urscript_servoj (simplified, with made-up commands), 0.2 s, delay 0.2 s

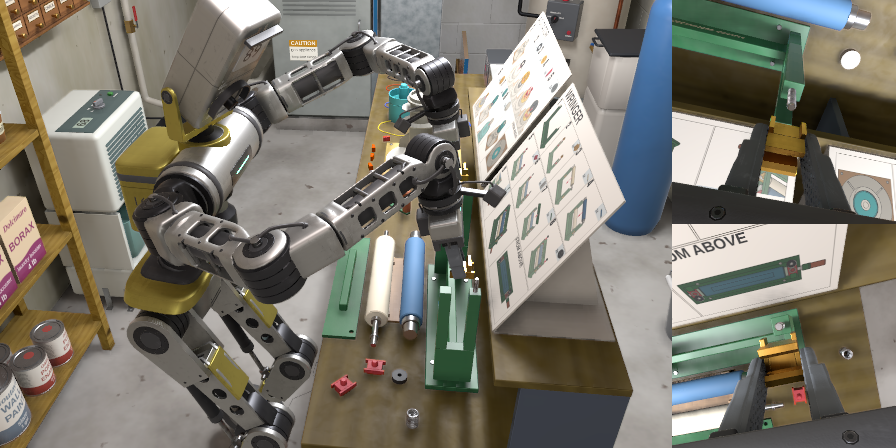R joints 104 36 -82 80 88 -96 -140, 552 -191 284, 27 2 -96, 8 -100 0, 29. L joints 115 28 -98 84 -81 89 -121, 528 127 283, 25 2 -97, -8 100 0, 29. Torso joints 357. Base. Camera 551 -1046 949, -19 80 -57, 98 21 -3
right: servoj([1.8105, 0.6241, -1.4225, 1.4011, 1.5399, -1.6814, -2.4466])
right: rq_move(188)
left: servoj([2.0111, 0.4944, -1.7092, 1.4602, -1.4172, 1.5551, -2.1156])
left: rq_move(188)
set_torso([0.357])
set_base([0.000, 0.000, 0.0000])

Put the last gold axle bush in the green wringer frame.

right: servoj([1.7974, 0.6290, -1.4248, 1.4098, 1.5328, -1.6708, -2.4429])
right: rq_move(190)
left: servoj([2.0021, 0.4977, -1.7131, 1.4684, -1.4240, 1.5458, -2.1094])
left: rq_move(190)
